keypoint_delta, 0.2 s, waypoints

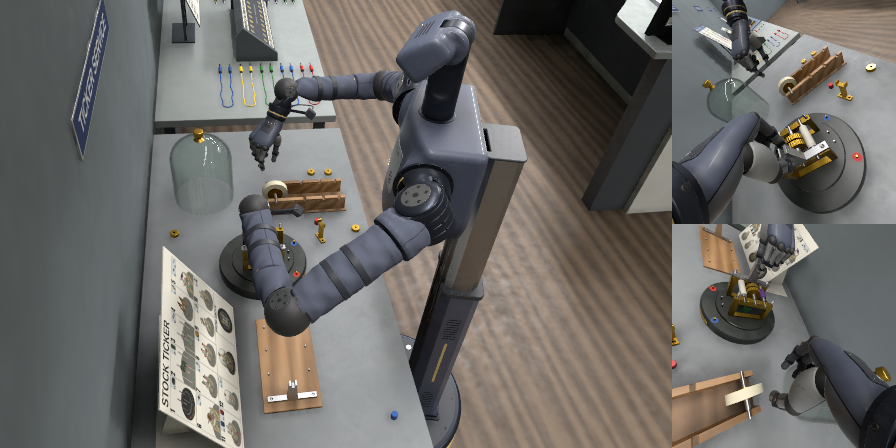R -116 1139 1409, 0 100 0, -56 0 -83, 23, tips 15 20 124, 15 73 125, 6 43 74, -10 40 66, -21 39 60. L -107 1144 1109, 3 100 1, 12 1 -99, 2, tips 15 -35 124, 16 -58 125, 6 -45 62, -10 -43 56, -22 -42 51. Base. Camera 1311, 5 70 71, 100 -8 0

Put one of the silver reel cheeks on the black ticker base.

R500500500503500503498500496t500500500i500499500m500500500r500500499l500500500 L500500500500499504501499495t501487495i502513495m500500500r500501500l501501501 B500500500
